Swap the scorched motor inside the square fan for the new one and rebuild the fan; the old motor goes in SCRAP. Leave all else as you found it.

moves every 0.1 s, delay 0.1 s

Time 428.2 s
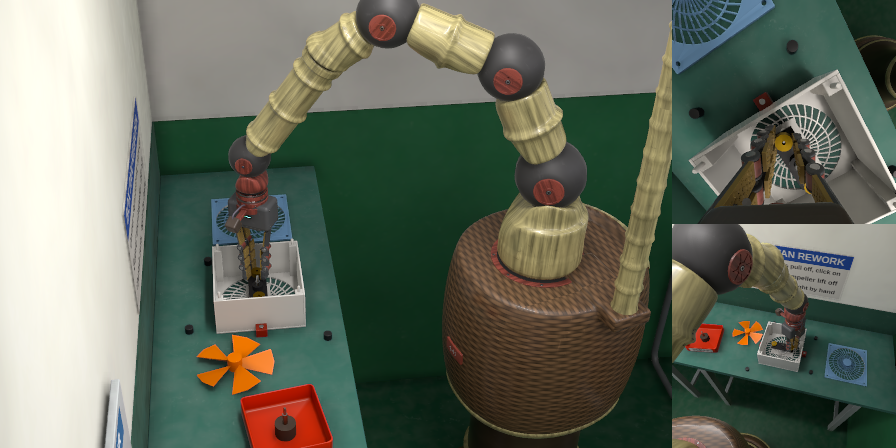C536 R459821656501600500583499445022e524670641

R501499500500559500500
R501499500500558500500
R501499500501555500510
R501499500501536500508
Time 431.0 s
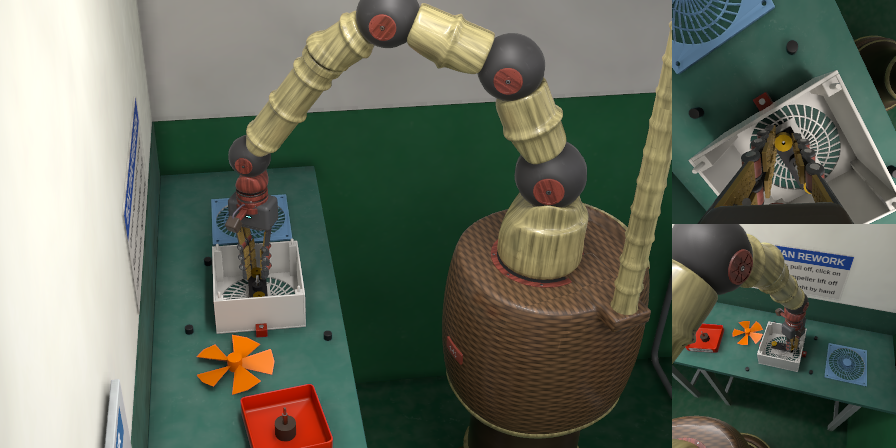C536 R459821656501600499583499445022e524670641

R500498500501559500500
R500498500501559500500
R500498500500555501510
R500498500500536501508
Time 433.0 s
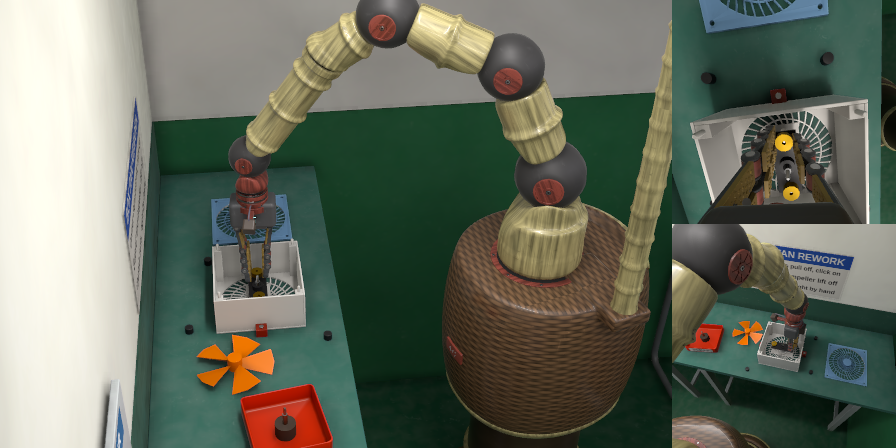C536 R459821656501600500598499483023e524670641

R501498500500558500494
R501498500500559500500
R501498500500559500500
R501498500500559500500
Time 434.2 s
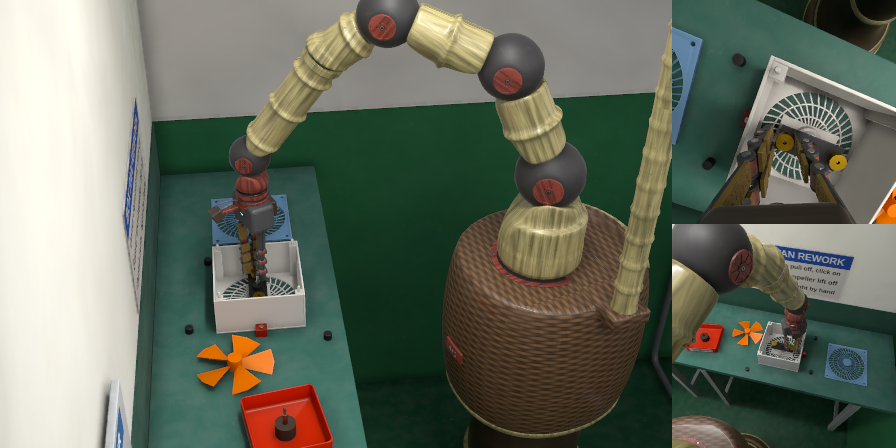C536 R459821656501600500569499427030e524670641

R502499499500442500500
R502499499500442500500
R502498500500441500484
R501498500500441501500
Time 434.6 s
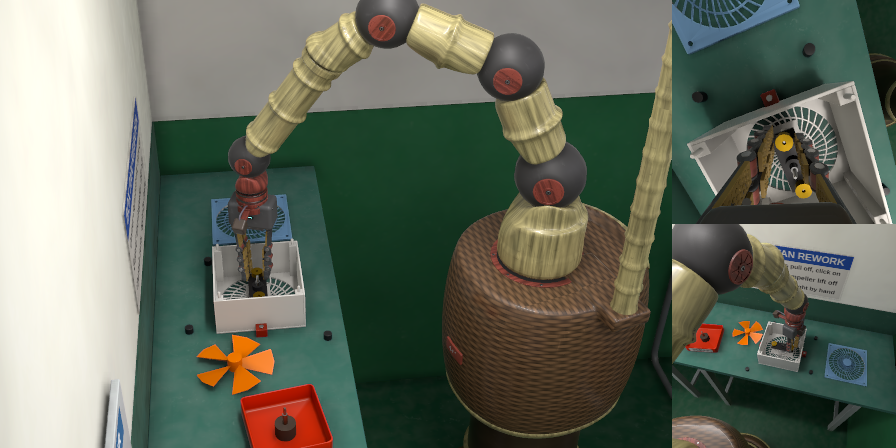C536 R459821656501600500600499502030e524670641

R501498500500445501500
R502498499500464500500
hold
hold
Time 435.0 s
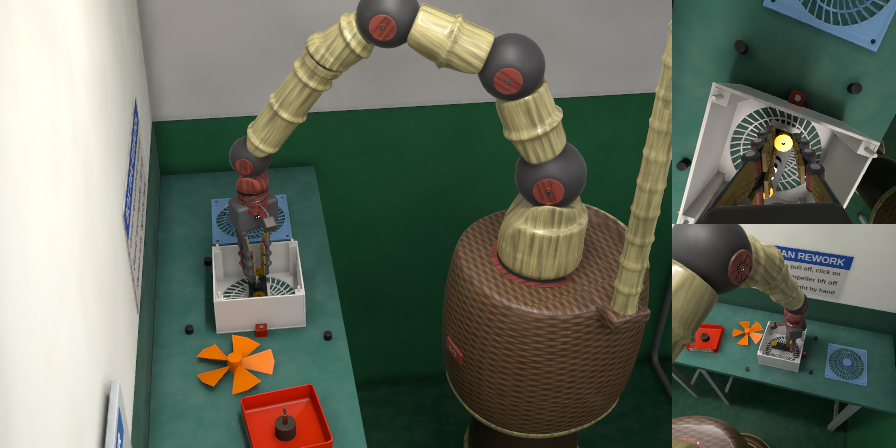C536 R459821656501600500586499552023e524670641

hold
hold
hold
R500498499500518500500
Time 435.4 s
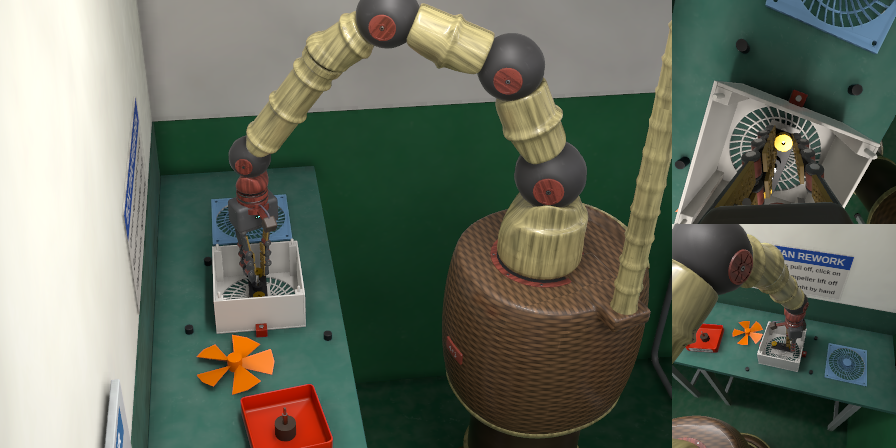C536 R459821656501600500586499552022e524670641

R500498499500537500500
R500498499500547500500
R500498500500548500500
R500498500500548500500
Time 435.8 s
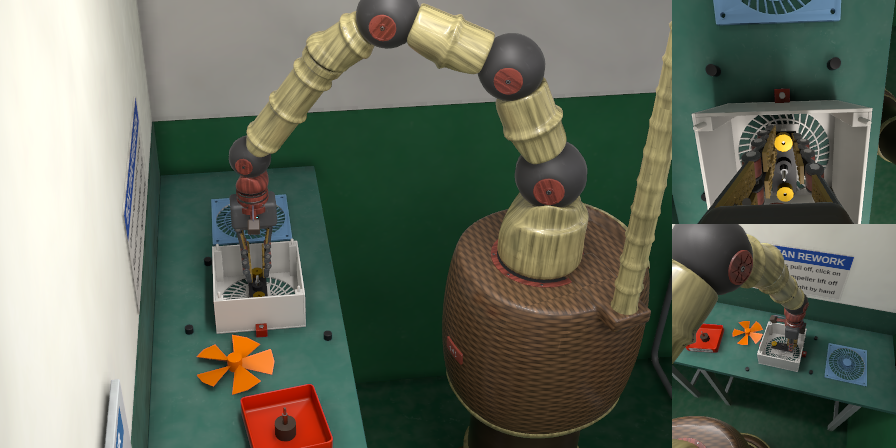C536 R459821656501600500600499497022e524670641

R500498500500548500500
R500498500500548500500
R500498500500547500500
R500498500500543500500
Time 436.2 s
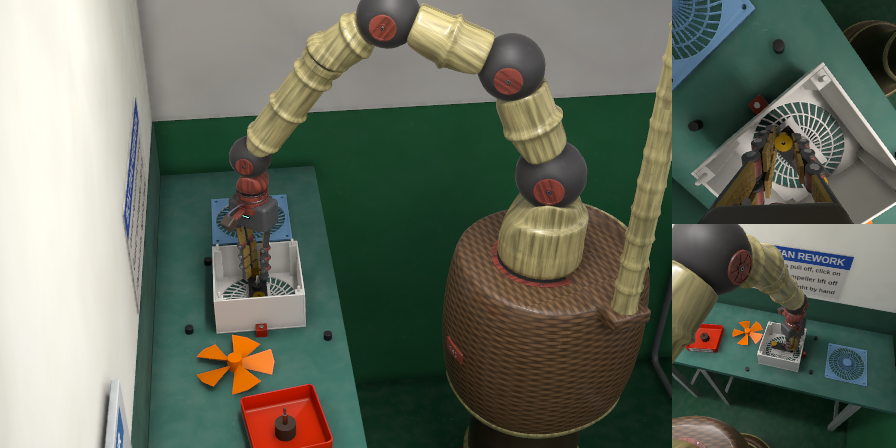C536 R459821656501600500577499436022e524670641

R500498500500539500500
R500498500500536500500
R500498500500535500500
R500498500500536500500
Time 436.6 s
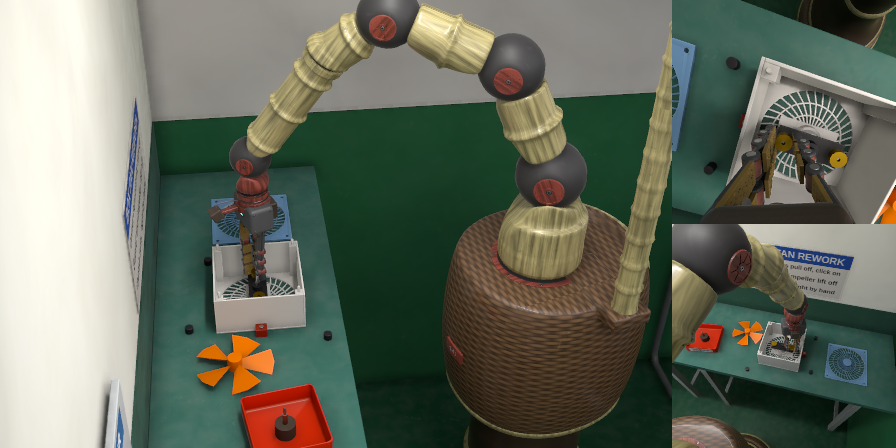C536 R459821656500600500536500407022e524670641

R501498500500534500500
R501497501500523500500
hold
R502497500
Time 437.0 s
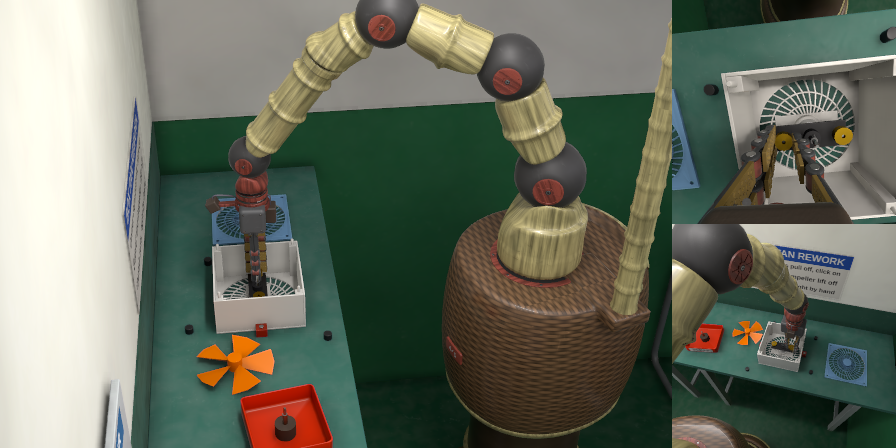C536 R459821656500600500505500400022e524670641

hold
R502497500500501500510
R502497500500501500508
hold
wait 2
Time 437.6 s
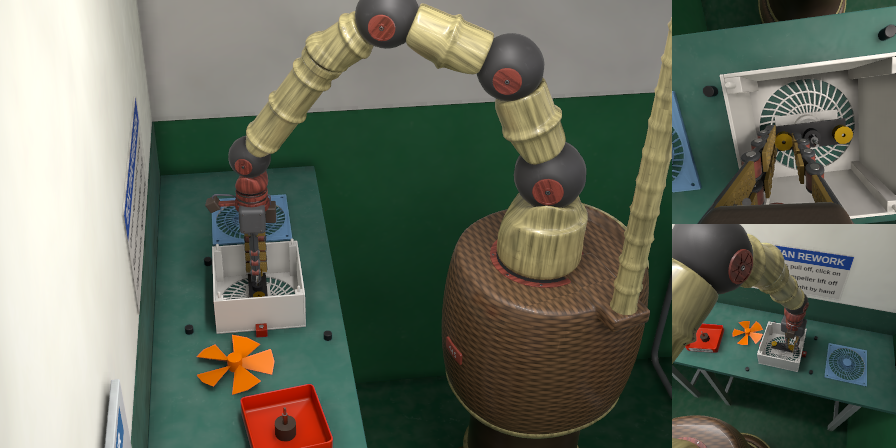C536 R459821656500600500504500400026e524670641

hold
R501499499500496500500
R501499499500477500500
R501499499500456500500
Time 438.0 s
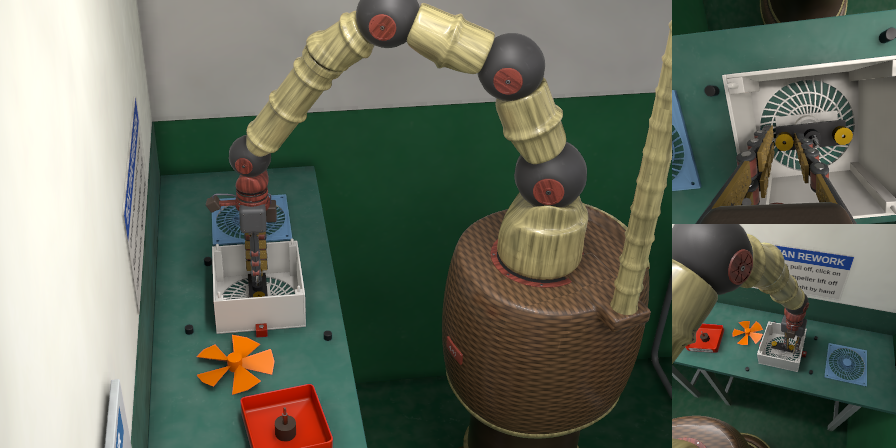C536 R459821656501600500516499401030e524670641

R501498500500444500500
R502498500500442500483
R502498500500442501500
R502498499500445501500
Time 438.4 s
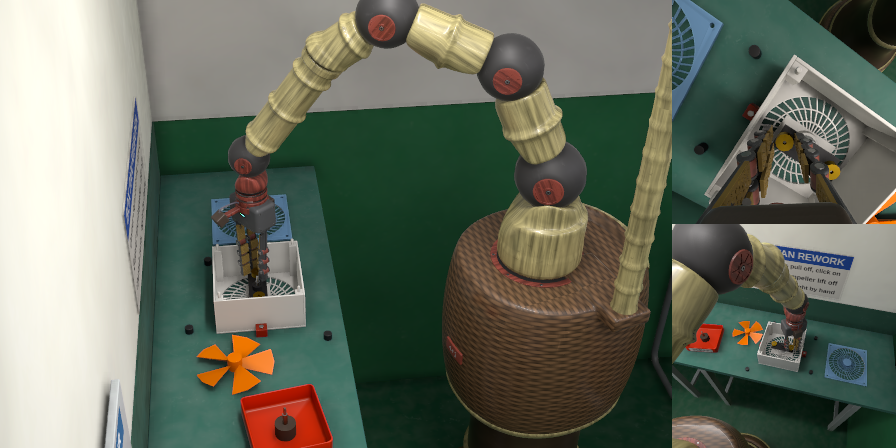C536 R459821656501600500582499443030e524670641

R501498499500464500500
hold
R500498500500498500500
hold
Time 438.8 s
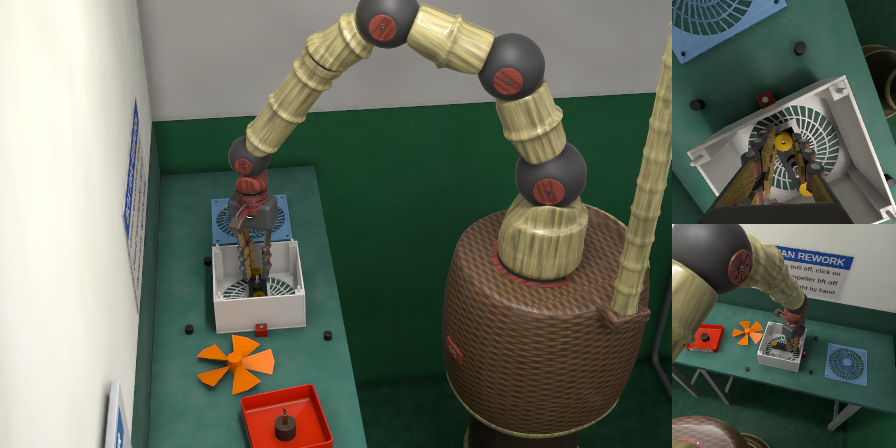C536 R459821656501600500596499472023e524670641

hold
hold
R500498500500514501500
R500498500501528501500
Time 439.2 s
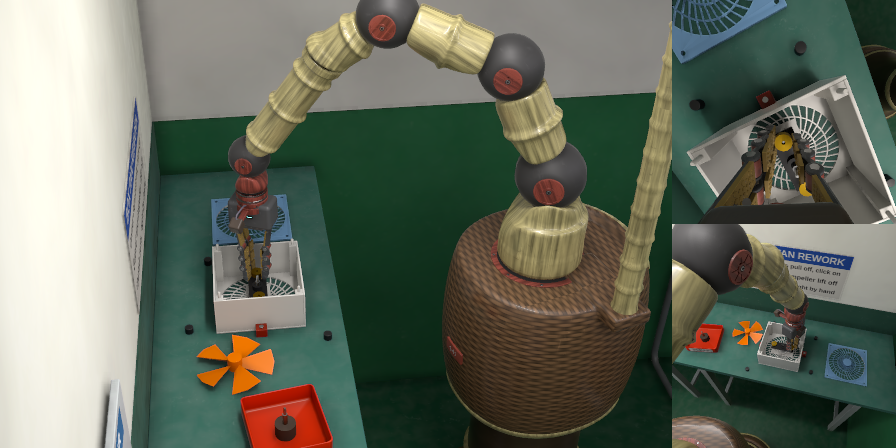C536 R459821656501600500594499467022e524670641

R500498500501536500500
R500498500500535500500
R500498500500528501500
R501498501500520501500
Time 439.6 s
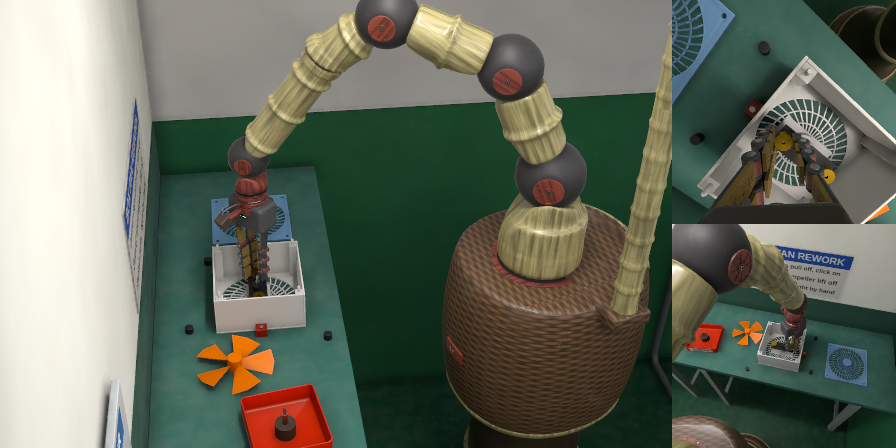C536 R459821656501600500571499430022e524670641

R502497501500515500500
R502497500500513500500
R501498499500497500500
hold
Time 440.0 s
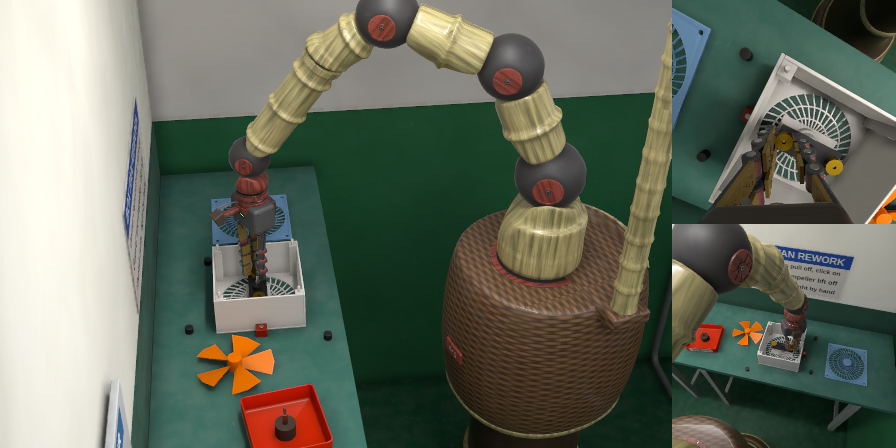C536 R459821656500600499563499422022e524670641

hold
R501498500
hold
R501498500500499500510
R501498500500499500508
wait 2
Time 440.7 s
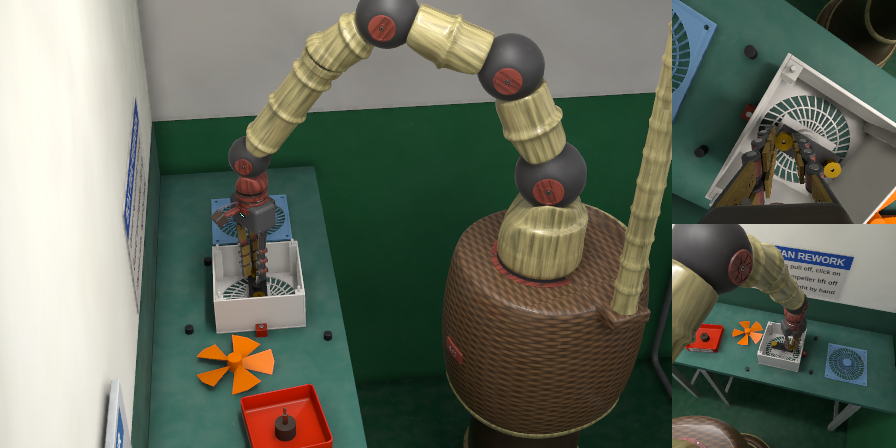C536 R459821656501600500566499425022e524670641

hold
hold
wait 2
R502496499
R502493499
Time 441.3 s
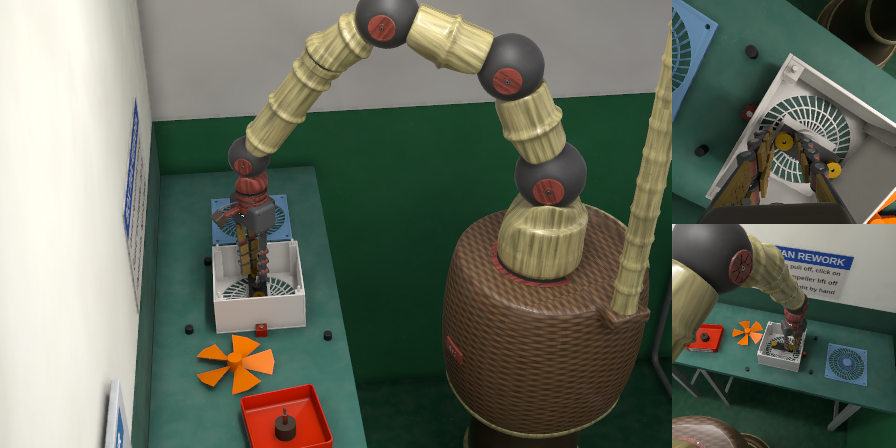C536 R459821656501600499566499425030e524670641

R501484500
R501476500500500500511
R500466499
R501462497
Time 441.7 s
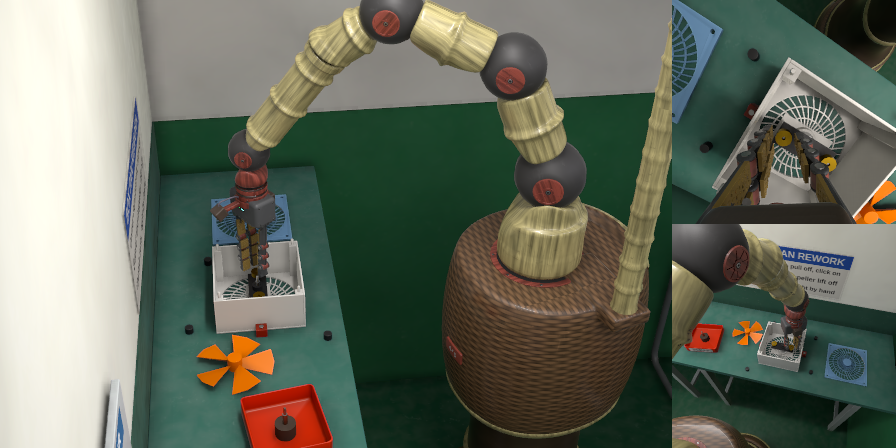C536 R459814656501600499566499425030e528665640

R500462491
R500469483500500500500
R497479470
R496488458
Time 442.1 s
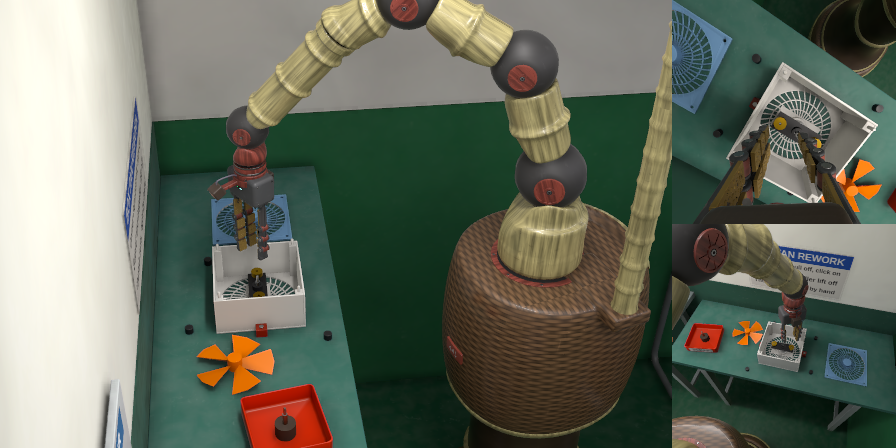C536 R458801652500600500566500425041e534658636

R496496448
R495499442
R495503438
R495508438
